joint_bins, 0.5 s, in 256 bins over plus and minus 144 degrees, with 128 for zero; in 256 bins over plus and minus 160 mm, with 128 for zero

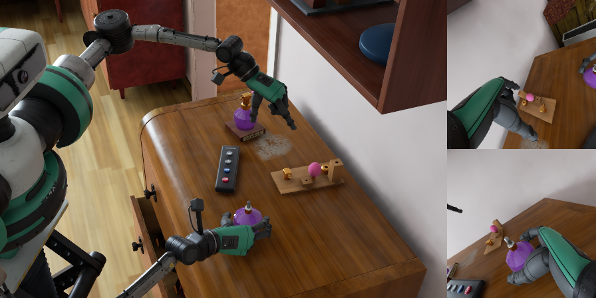R joints 38 10 -57 91 13 -29 94, 512 199 41, 5 92 -39, 100 -5 1, 82, tips 15 -2 125, 24 96 126, 6 96 125, -10 40 66, -21 39 59. L joints -17 99 25 99 100 -45 -6, 539 414 191, 17 0 -99, -94 30 -16, 72, tips 15 12 123, 15 -106 124, 6 -44 74, -10 -41 66, -22 -39 59. Torso joints 267. Base. Camera 649 -733 1020, -16 76 -63, 98 21 0

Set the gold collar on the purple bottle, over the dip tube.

128 128 128 128 128 128 129 219 128 128 128 128 128 128 128 128 128 128 128 128 128 128 128 147 116 115 121 117 122 137 190 128 128 128 128 128 128 128 128 128 128 128 128 128 128 128 129 128 128 128
